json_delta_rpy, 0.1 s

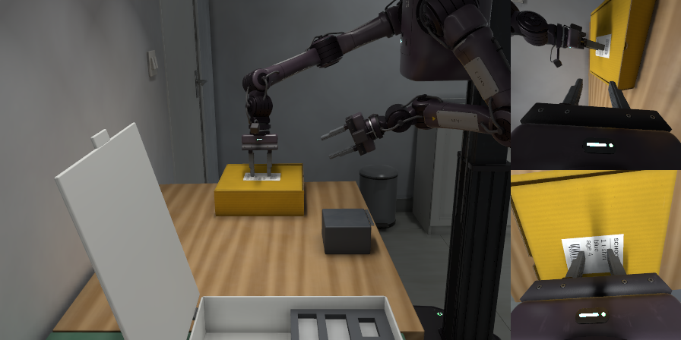R 555 6 93, -1 17 -99, 100 4 0, 41. L 344 70 194, 91 -6 -40, -40 3 -91, 49. Base. Camera 382 1472 554, 12 -95 -29, -99 -12 -3

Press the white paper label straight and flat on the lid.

{"right": {"position": {"x": -1.1, "y": 0.2, "z": 0.1}, "grip": 0.46}}
